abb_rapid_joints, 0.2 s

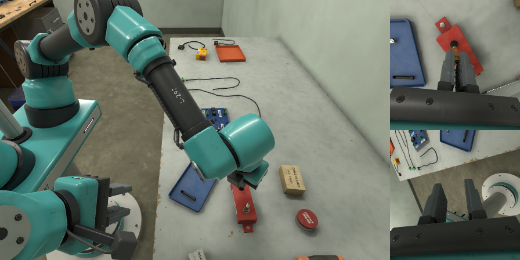R joints 24 11 137 -125 -34 -69, 476 -281 211, 34 63 -70, 2 -75 -67, 30. L joints -33 69 65 -36 62 109, 726 -131 91, 15 20 -97, 82 -57 1, 6. Camera 623 -451 565, -6 71 -70, 100 10 2
T_ROB_R: MoveAbsJ [24.3,11.0,136.8,-124.8,-34.3,-68.7], vmax, fine, tool0;
T_ROB_R: g_MoveTo 29.6;
T_ROB_L: MoveAbsJ [-33.4,68.9,65.4,-36.1,62.0,109.3], vmax, fine, tool0;
T_ROB_L: g_MoveTo 6.4;

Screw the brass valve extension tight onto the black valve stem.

T_ROB_L: MoveAbsJ [-32.6,64.9,74.2,-39.4,51.0,86.5], vmax, fine, tool0;
T_ROB_L: g_MoveTo 0.0;
